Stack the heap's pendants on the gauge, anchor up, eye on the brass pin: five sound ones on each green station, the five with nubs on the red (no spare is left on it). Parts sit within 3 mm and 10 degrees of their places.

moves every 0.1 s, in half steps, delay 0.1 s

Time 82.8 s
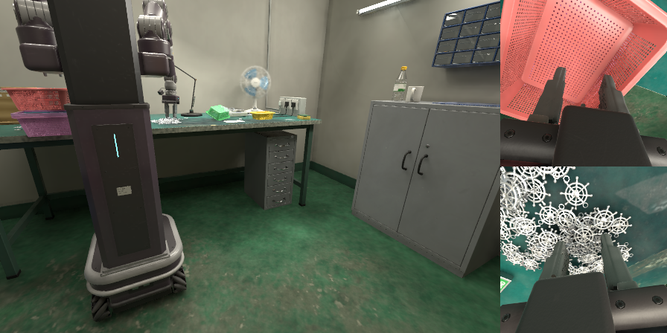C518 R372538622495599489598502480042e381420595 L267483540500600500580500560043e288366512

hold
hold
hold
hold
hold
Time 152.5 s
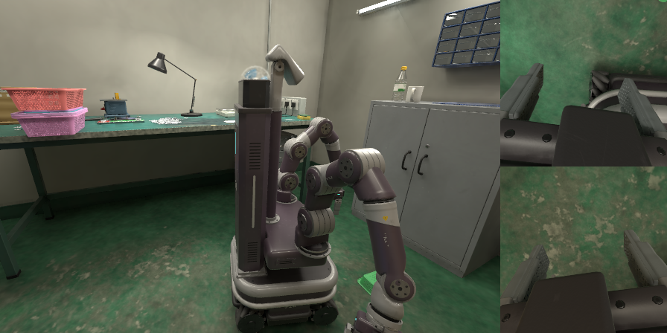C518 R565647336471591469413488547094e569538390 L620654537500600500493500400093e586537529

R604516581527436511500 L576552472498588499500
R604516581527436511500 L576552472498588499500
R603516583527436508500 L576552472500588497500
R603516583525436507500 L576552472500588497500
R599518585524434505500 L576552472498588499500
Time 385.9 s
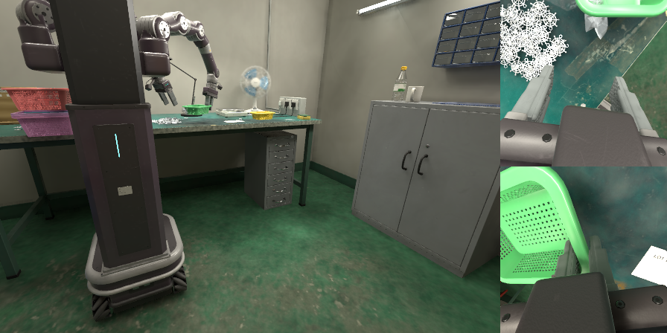C518 R430526633485597479552526581017e421420601 L387515590526589536580500440070e348406538

hold
hold
hold
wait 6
Le504498505
Le500500497
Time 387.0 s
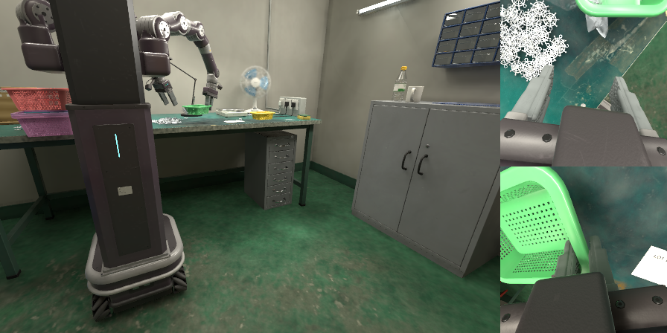C518 R430526633485597479552526581017e421420601 L387515590526589536580500440070e348406538

Le512490517
Le517484523
L500498497e524478531
Le500500500
Le500502500
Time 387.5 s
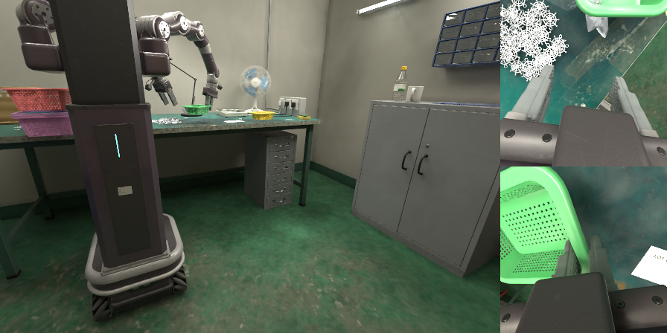C518 R430526633485597479552526581017e421420601 L387515590526589536580500440070e348406538

Le500502500
Le500500500
L498498496e499500502
L495496496501500498480
R502496501500510500500 L480488490500494497500e486490492
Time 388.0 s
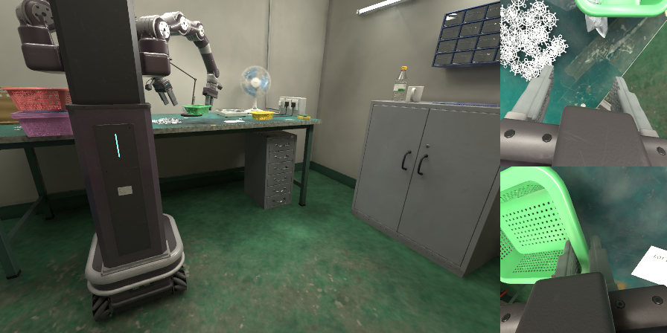C518 R430526633485597479552526581017e421421601 L387515590527589536580500440070e348406538

R508496503501522498500 L459476481497486498500e475472486
R512498507503542500500 L424456468492474497500e460444477
R514498508502560501500 L389438454487464498500
R512496507500568500500 L374430445483458500500
R508498506500568500500 L377436444479458501500
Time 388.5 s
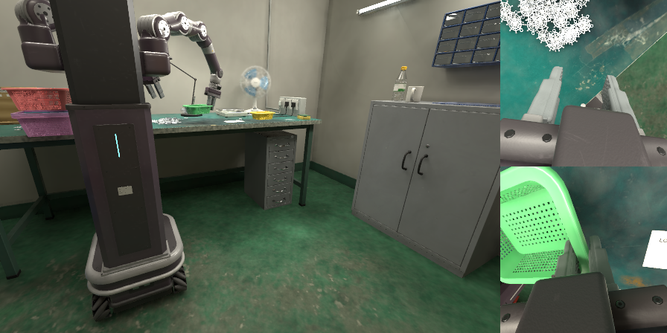C518 R433526636479597486578526557017e425421599 L368504583522591535591494459050e338395532

R502498504502550501500 L409454458482468504500
R499498502502530501500 L442474474489480504500
R499498502500520500500 L459484481492486504500
R500496500500518500500 L462484481493486502500
R498496499500518500500 L460484480494486501500
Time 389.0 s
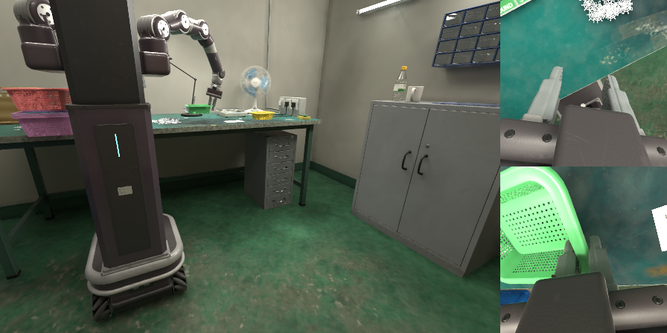C518 R433526637475597494593526525017e427420598 L350494575513595528598492482050e330377531

R496496499501518498500 L462484481494488501500
R496498499501520498500 L462482481493488502500
R492498501500534500500 L436472469489478504500
R487498508502554501500 L397458454484464505500e444462455
R480500510502566501500 L371456445481456506500e429466438
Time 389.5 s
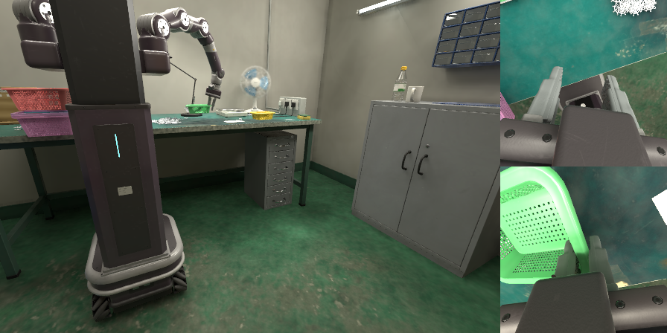C518 R432526638475597501597525500017e428417597 L336487569509597523600491499050e324369530

R471506508500570500500 L357472434474452511500e436482442
R471510515500570500500 L340474434473448512500e433480459
R464522518500568500500 L347484437476450505500e434488475
R465526526503560500500 L359498441482454501500e435498486
R472526534503548500500 L361504442486454502500e433504489
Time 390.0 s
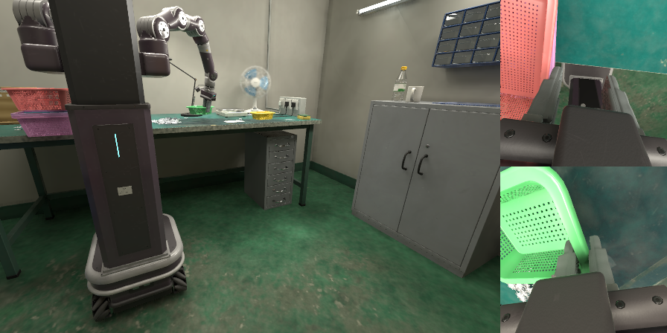C518 R424530642481597517577525442017e423416598 L298481553501600505591497542050e305362518

R481522535500530500500 L371506445492464501500e436506489
R492516534 L383506452498480503500e441506488
R497512523502502501500 L412504464e456506492
R501506516 L443502477e472506494
R500502507 L470500487e484504498
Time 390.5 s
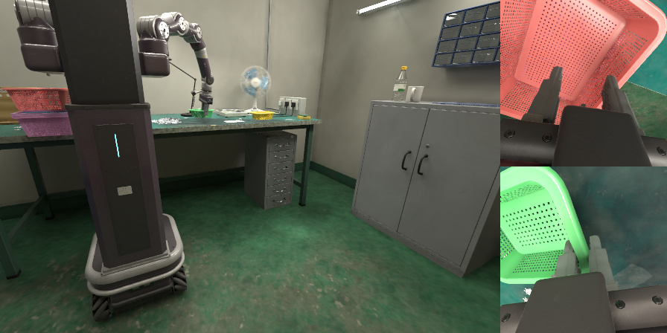C518 R421536651483597520565526428017e418423602 L269482541501600501580499560050e289364514

L486500495499500502500e494502501
hold
Le500500500
hold
hold
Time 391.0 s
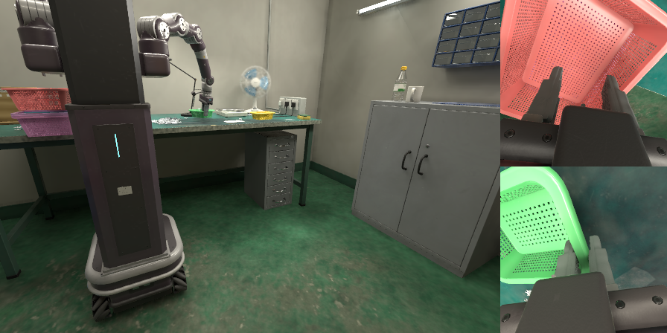C518 R421536652483597520565526429017e418424602 L267483540500600500580500560050e287364514

hold
R500496497501500498500 L501498498e500500500
Le500500500
Le499500502
R500498500 Le499500502
Le499500502
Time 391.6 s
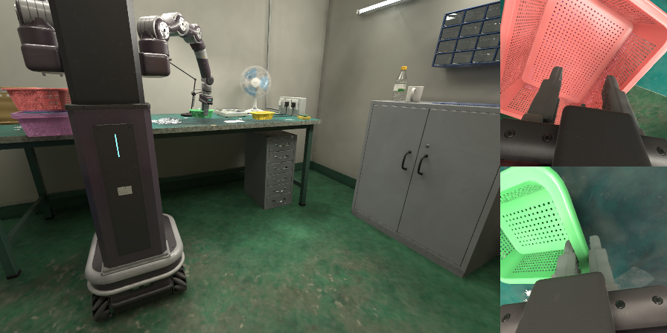C518 R421536651484597521565526429017e418423602 L267483540500600500580500560050e287364514

hold
hold
hold
hold
hold
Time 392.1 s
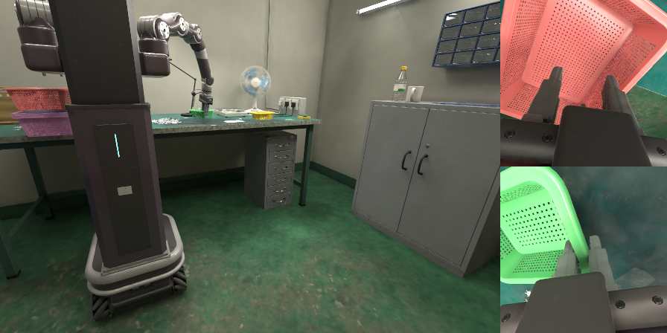C518 R421536652484597521565526429017e418424602 L267483540500600500580500560050e287364514

hold
hold
hold
hold
hold
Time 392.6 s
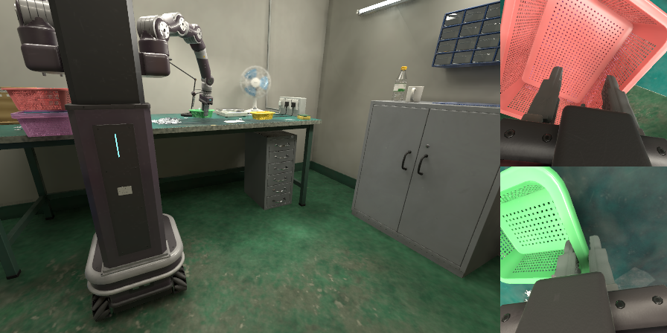C518 R421536652484597521565526429017e418424602 L267483540500600500580500560050e287364514

R500498497
R501500496
R504502495
R505504494
R505506494500500503500
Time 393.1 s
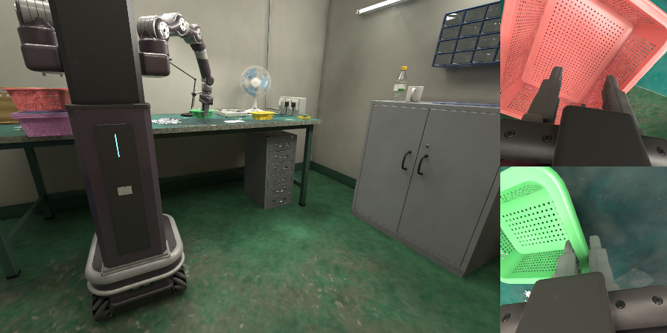C518 R421537651484597521565526429017e418424602 L267483540500600500580500560050e287364514

R505506494
R505506494
R505506494
R505506494
R505506494
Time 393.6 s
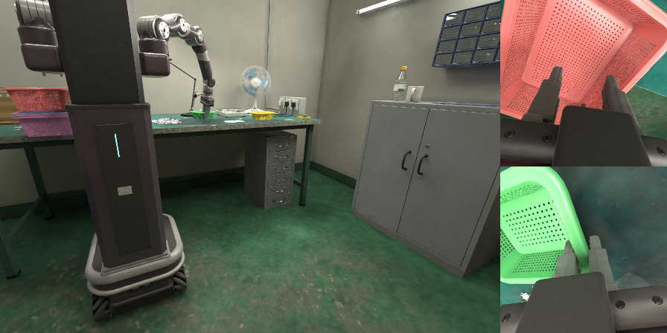C518 R423539650483596521565527429017e420426601 L267483540500600500580500560050e287364514

R506506492
R506506492499500502500
R498498499500500500500
R496496499
hold
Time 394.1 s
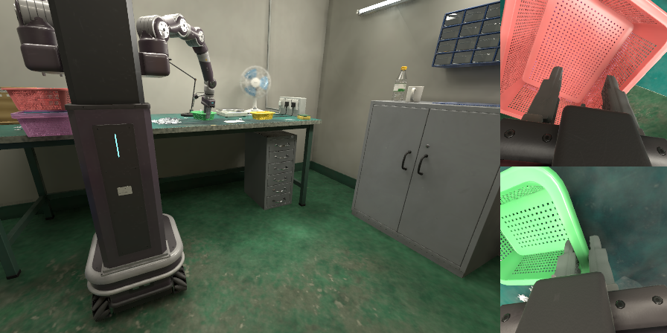C518 R424540650482596521565527429017e421427601 L267483540500600500580500560050e287364514

hold
hold
hold
hold
hold
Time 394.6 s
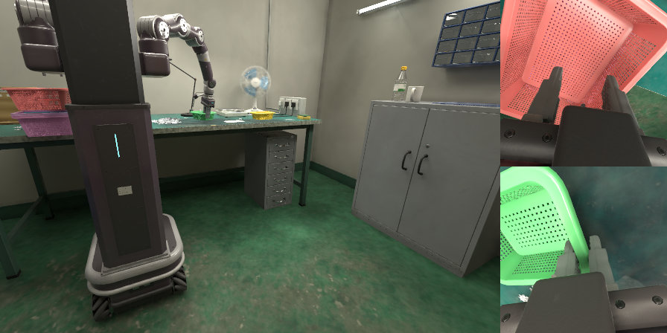C518 R424540650483596521565527429017e421427601 L267483540500600500580500560050e287364514

hold
hold
hold
hold
hold
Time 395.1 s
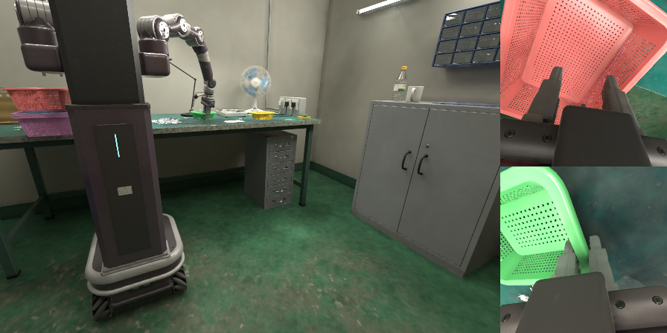C518 R424540650482596521565528429017e421427601 L267483540500600500580500560050e287364514

hold
hold
hold
hold
hold
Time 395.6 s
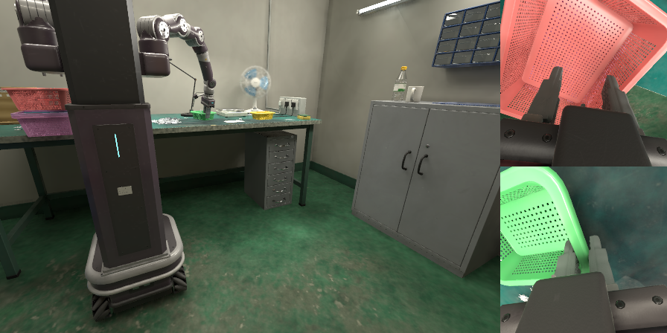C518 R424540650483596521565527429017e421427601 L267483540500600500580500560050e287364514

R500498497500500500526
hold
hold
hold
hold
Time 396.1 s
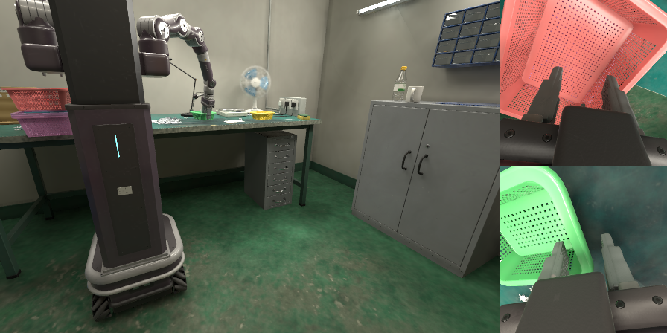C518 R424540650483596521565527429043e421427601 L267483540500600500580500560050e287364514

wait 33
R500490497
R502480494
R504466491
R507452488
R507450488
R506458489
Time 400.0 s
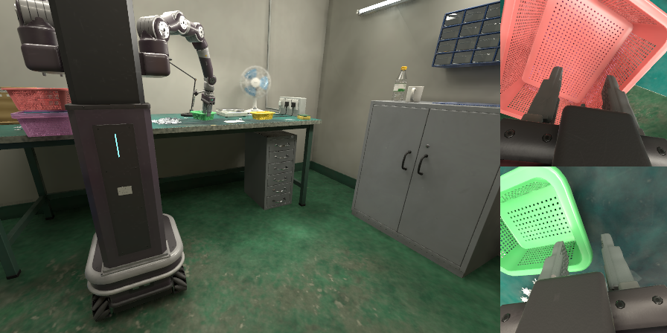C518 R425534648483596521565527429043e421421600 L267483541500600500580500560050e287364514

R504470491
R502482494
R501490496
hold
hold
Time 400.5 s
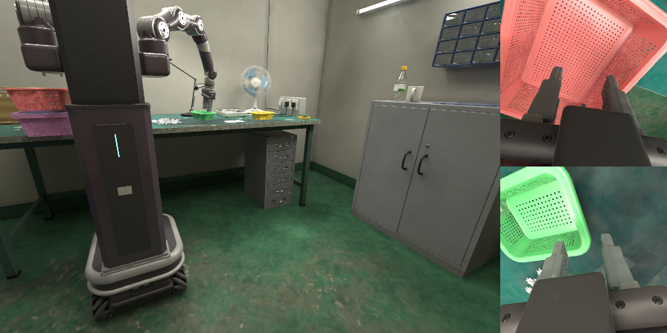C518 R426527647483596521565527429043e422415598 L267483540500600500580500560050e287364514

hold
R495498496500486497496
R488500493502468494500
R477500490504442488500
R468500486505418484500
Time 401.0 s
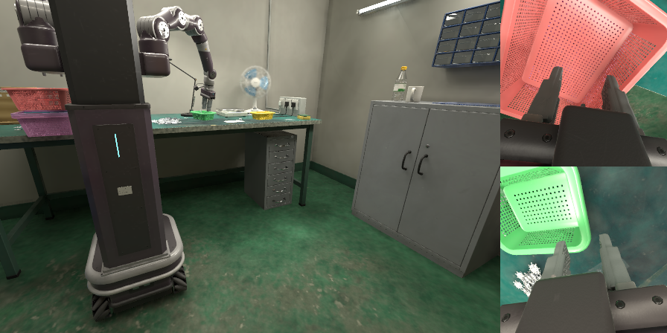C518 R424527646482597519577525441039e421415598 L267483541500600500580500560050e287364514

R464500485504404481500
R464502485505402484500
R464502485504404485500
R464502485504404488500
R465502483503402490500
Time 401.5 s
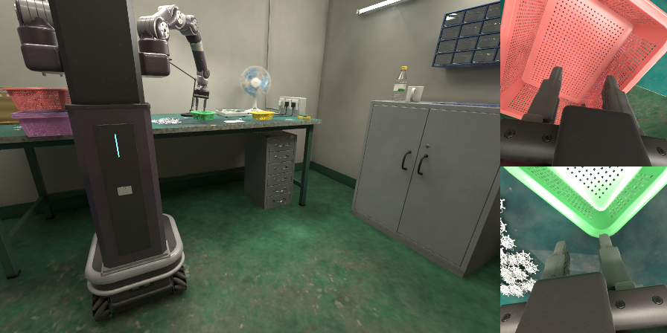C518 R415528643486599509596511524039e414414600 L267483540500600500580500560050e287364514

R465500483502402491500
R464500485502402494500
R465502486501402496500
R465500486501402498500
R464500485500402500500
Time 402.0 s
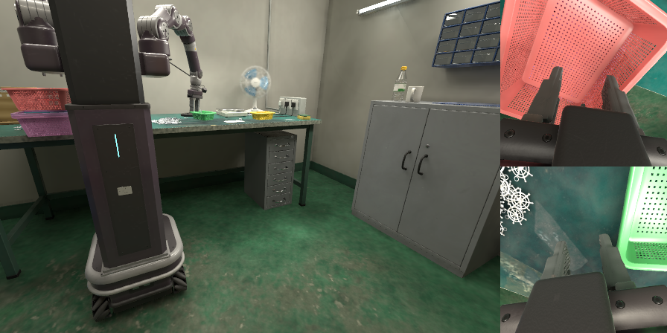C518 R405529639490599499538505592039e406415601 L267483540500600500580500560050e287364514

R464500485500402503500
R465502483499402504500
R465502486498404506500
R465502486498404506500
R464500485497402510500
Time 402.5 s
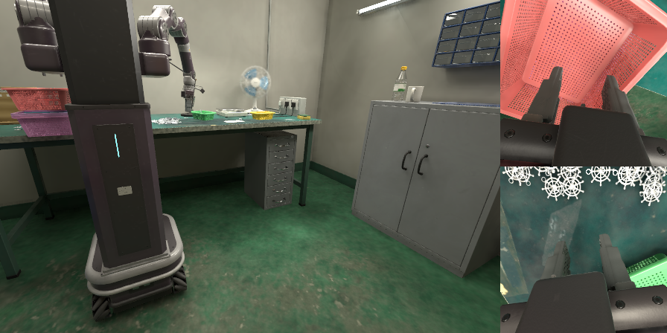C518 R395530636493599489450506586039e399416602 L267483540500600500580500560050e287364514

R465500483496408512500
R465500486498436509500
R465502486499466504500
R464502488500486503500
R464502488
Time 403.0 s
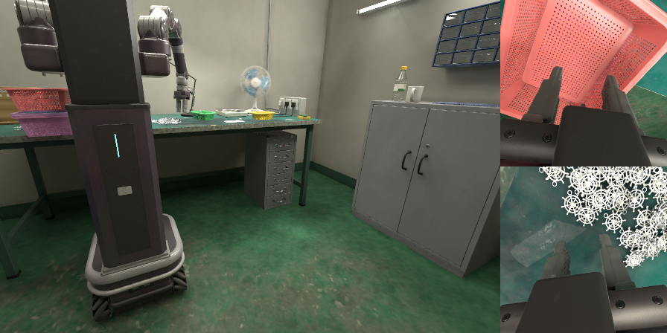C518 R386531632495598483409503542039e391417603 L267483540500600500580500560050e287364514

R464500488
R464500488
R464502488
R464502488
R464500488
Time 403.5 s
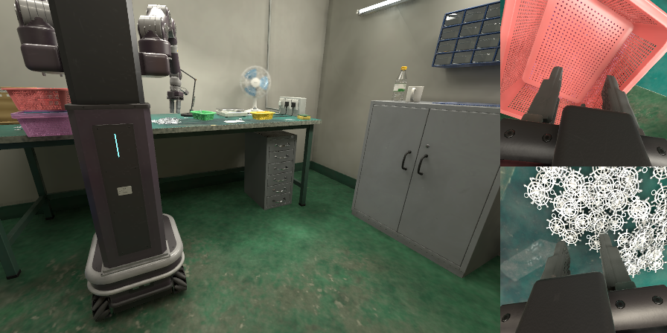C518 R376532629494598483409502542039e385417602 L267483540500600500580500560050e287364514

R464500488
R464502488
R466504489
R467510490
R470516490
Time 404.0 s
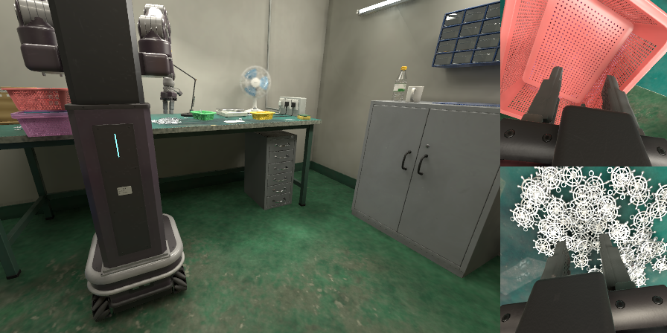C518 R366533626494598483409502542039e378417601 L267483540500600500580500560050e287364514

R477520490
R480518493
R486512495
R492508497
hold
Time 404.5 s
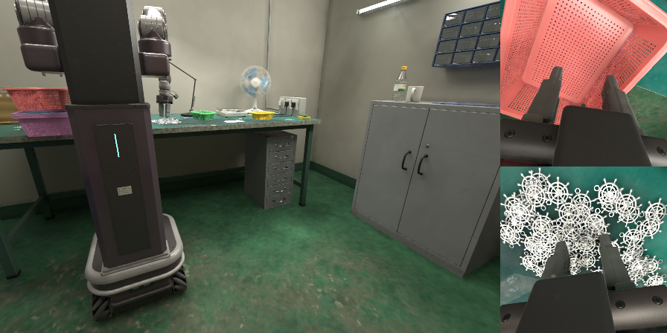C518 R361538625494598483409502542039e374421600 L267483540500600500580500560050e287364514

hold
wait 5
R503500500
R502504501498502499500
R500506500
R500508500
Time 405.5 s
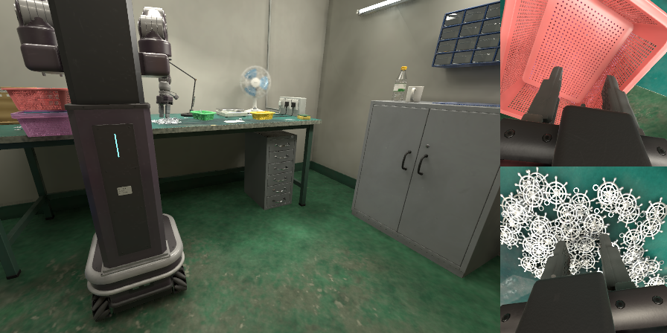C518 R361539625494598482410503543039e374423601 L267483540500600500580500560050e287364514

R501508498
R501506498
R500506497
R500506497
R501506498
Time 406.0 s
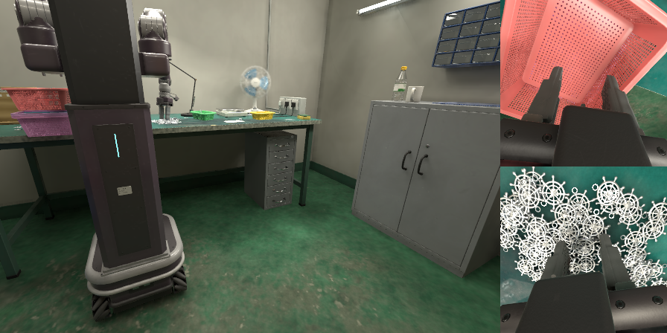C518 R360541625495598482410503543039e373425601 L267483540500600500580500560050e287364514

R501506498
R501504498
hold
R500500500
hold
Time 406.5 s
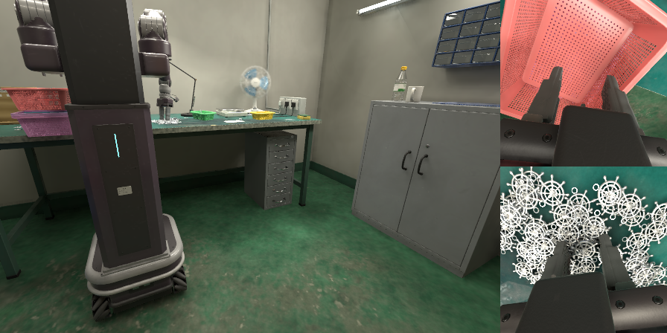C518 R361543625495598482410503543039e373426601 L267483540500600500580500560050e287364514

hold
hold
R500498497500500500491
hold
hold
hold
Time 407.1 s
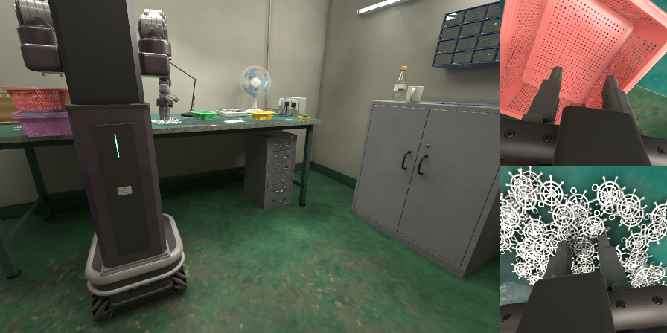C518 R360543625495598482410503543035e373427601 L267483540500600500580500560050e287364514

R501496498501500498494
R501492498
R501482498
R501470498
R501460498
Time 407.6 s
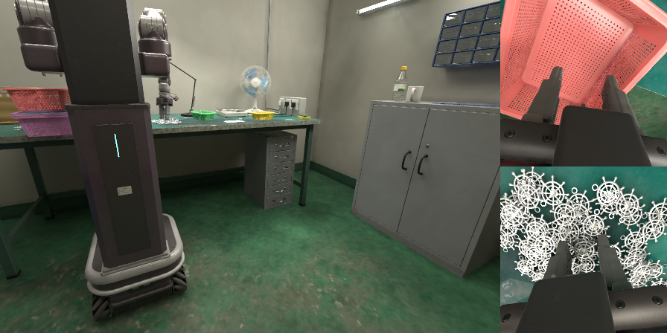C518 R360540625495598483410503543035e373425601 L267483540500600500580500560050e287364514

R501456498
R501462498
R501472498
R501484498
R500492500
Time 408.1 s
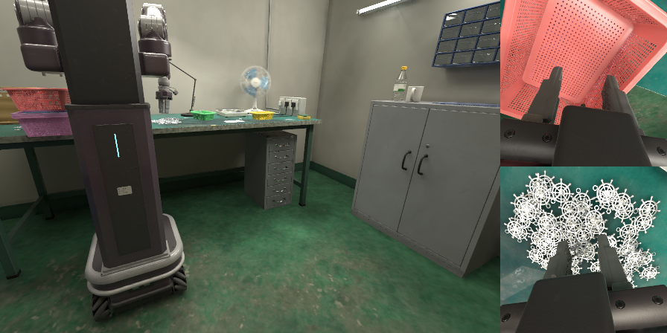C518 R361531625495598483410503543035e374417599 L267483540500600500580500560050e287364514

hold
hold
hold
R491498496501512498500
R478498493501530496500
R457498490503556490500
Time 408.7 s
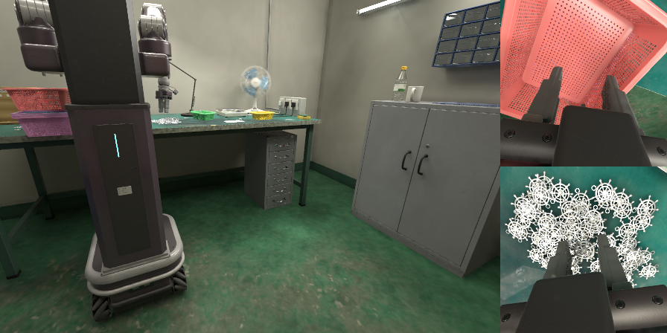C518 R360531625495598483411504546035e373416599 L267483540500600500580500560050e287364514

R440498487504578485500
R432498484505588486500
R432498484505592486500
R431496485507594488500
R431496485507594490500
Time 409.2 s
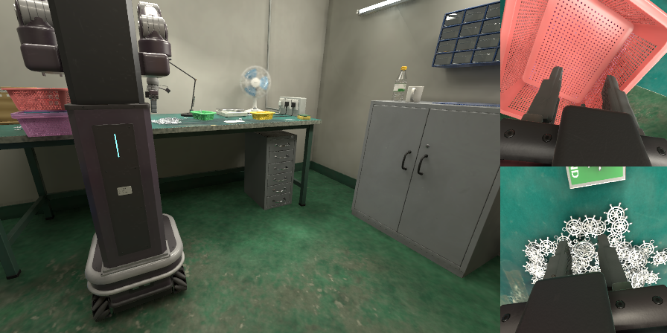C518 R344531621497599490463509592035e362415594 L267483540500600500580500560050e287364514

R432498484506592492500
R434498485506590492500
R440500487506584495500
R450502490507574498500
R470508493506552499500
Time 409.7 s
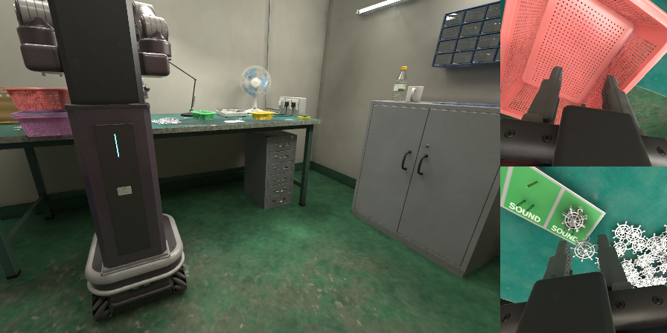C518 R326531618500600497544502590035e349416588 L266483540500600500580500560050e287364514

R490510497503532500500
R498506499
R501502498502504501500
hold
R503498500500500500500
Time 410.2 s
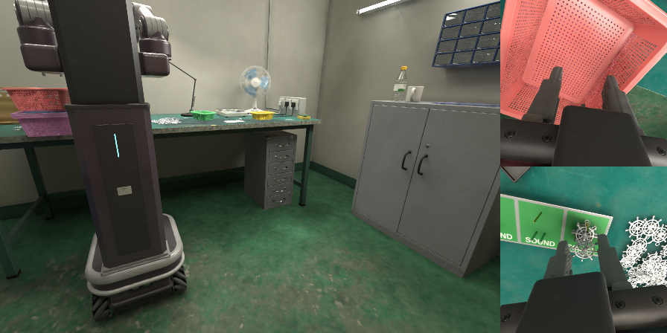C518 R322533617500600500567500574035e346418586 L267483540500600500580500560050e287364514

hold
hold
hold
R500500500
R499502502
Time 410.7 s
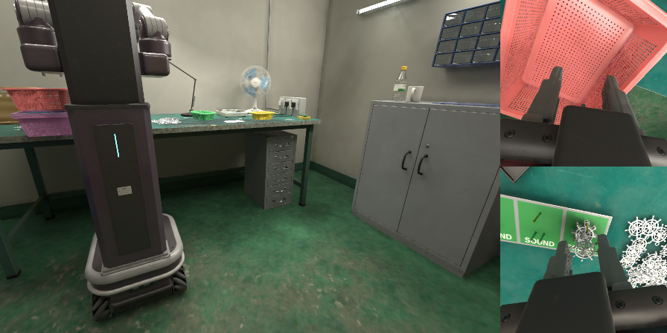C518 R322533617500600500567500574035e347418586 L266483540500600500580500560050e287364514

R499504502
R500504503
R500504503
R499506502
R500508500
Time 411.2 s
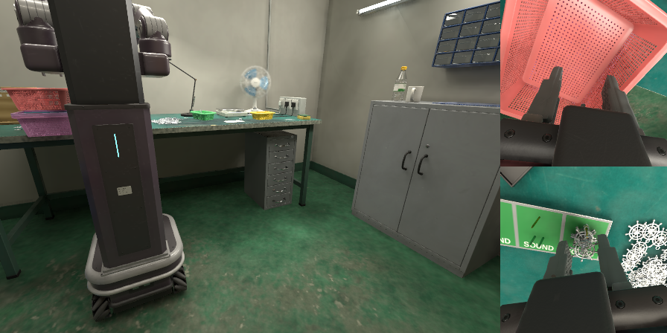C518 R321535618500600500567500574035e346420587 L266483540500600500580500560050e287364514

R501508498
R501508498
R501506498
R501506498
R501506498
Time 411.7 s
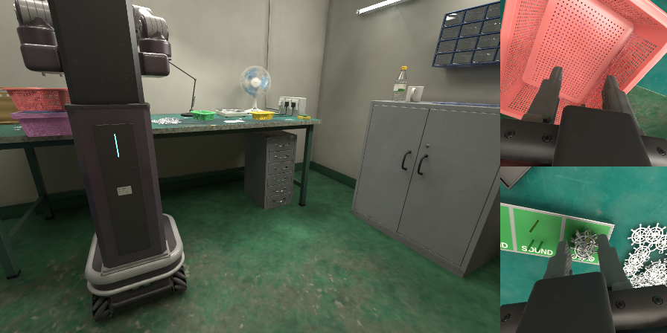C518 R321537618500600500567500574035e346422587 L266483540500600500580500560050e287364514

R503506500
R503506500
R501504498
R501502498
hold
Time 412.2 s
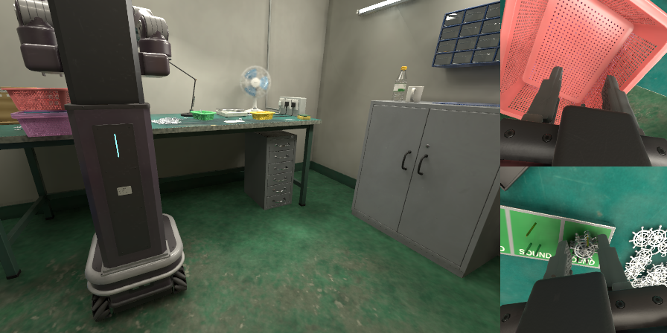C518 R321539618500600500567500574035e346424587 L266483540500600500580500560050e287364514

hold
hold
R501498498500502500510
R501498498500502500507
R501498498500500500500
hold
